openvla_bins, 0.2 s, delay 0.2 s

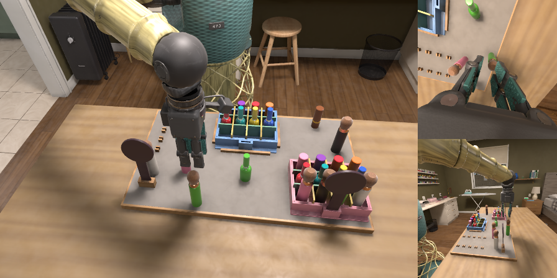R -34 32 644, 5 68 73, -14 73 -67, 27. Camera 679, -5 -69 -72

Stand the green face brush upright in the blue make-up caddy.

128 132 131 128 128 128 62
